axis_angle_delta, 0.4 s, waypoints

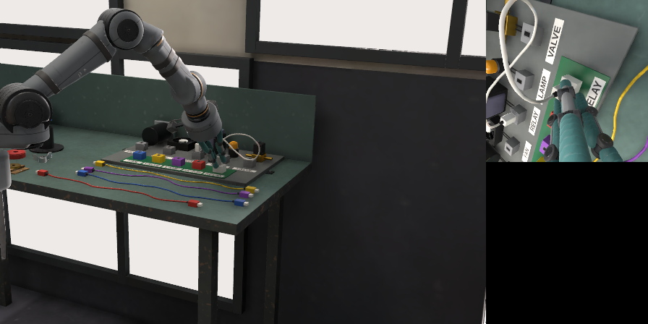R 662 -358 56, 60 0 -80, -41 -86 -31, 18. Base. Camera -859 -1101 555, 88 38 -29, 41 -91 3

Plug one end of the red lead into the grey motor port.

position: -0.1 -0.1 0.1; rotation: -0.74 -0.64 -0.19 0.2; gripper: 2.7
